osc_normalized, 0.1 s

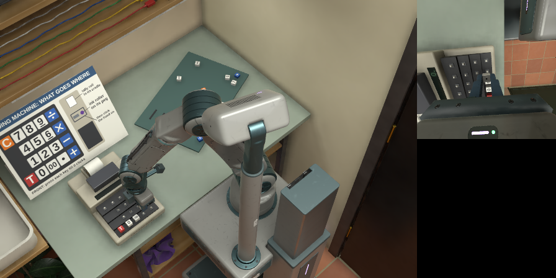R 271 291 102, 0 0 -100, -100 0 0, 17. Base. Camera -530 623 1674, 45 -35 -82, -65 -76 -3

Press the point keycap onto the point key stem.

[-0.002, 0.002, -0.007, 0.000, 0.000, 0.000, 0.85, 0.000, 0.000, 0.000]
